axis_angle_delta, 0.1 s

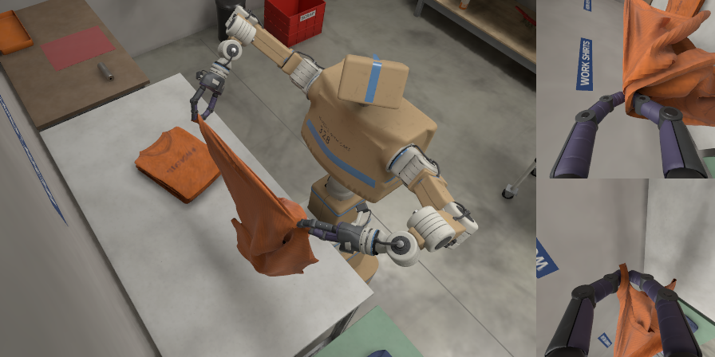R 479 -284 546, 76 29 -58, -63 13 -77, 0, tips 0 -7 147, 0 9 148. L 502 272 660, 43 -83 -34, -38 18 -91, 0, tips 0 9 147, 0 -7 148. Base. Camera 888 606 1558, -36 -45 -82, -80 60 3

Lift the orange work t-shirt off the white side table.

right position: 0.1 -0.8 0.0; rotation: -0.43 -0.06 -0.90 0.1; thumb: 0.0 3.5 -2.5; index: 0.0 -4.8 -3.9
left position: 0.0 0.2 0.0; rotation: -0.44 0.01 0.90 0.1; thumb: 0.0 -3.4 -2.3; index: 0.0 4.8 -4.0
